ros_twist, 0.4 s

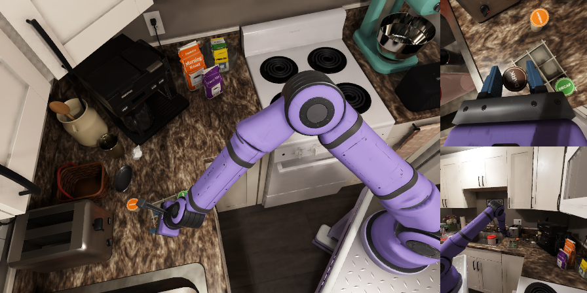R 866 301 118, 58 32 -75, 49 -87 1, 46. Camera 523 328 950, 35 -37 -86, -82 -57 -8

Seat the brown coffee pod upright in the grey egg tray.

twist: {linear: {x: 0.155, y: -0.075, z: -0.033}, angular: {x: 0.01, y: -0.01, z: -0.18}}
gripper: {position: 0.041}
